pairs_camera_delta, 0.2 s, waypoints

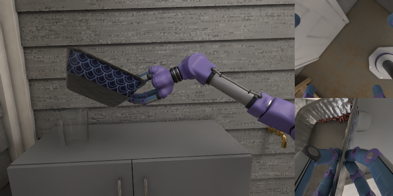R -69 -13 797, -90 38 23, 23 85 -48, 13, tips 0 -18 179, 13 1 179, 1 15 179, -15 -1 179. L -208 -56 33, -35 87 34, 9 -33 94, 195, tips 0 110 179, 110 0 179, 0 -110 179, -110 0 179. Camera 385, -3 -98 -22

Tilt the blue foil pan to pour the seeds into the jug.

R: position x=-57 y=-15 z=-20 rotation rx=-5.4 ry=-16.8 rz=-0.6 grip=-3 thumb thumb_x=+0 thumb_y=+1 thumb_z=-1 index index_x=-2 index_y=-1 index_z=-1 middle middle_x=-1 middle_y=-1 middle_z=+0 ring ring_x=+3 ring_y=+1 ring_z=+0 | L: position x=+0 y=+0 z=+0 rotation rx=+0.1 ry=+0.0 rz=+0.0
